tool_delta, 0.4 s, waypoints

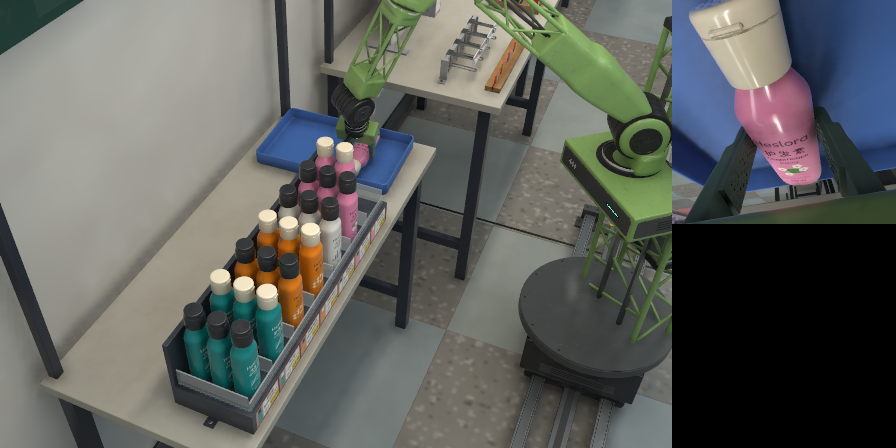R 73 1347 1805, 12 93 35, -95 0 33, 55. Base. Camera 1374, 0 67 74, 100 0 0

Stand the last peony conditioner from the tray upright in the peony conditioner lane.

R470495359487521521475 B500500500
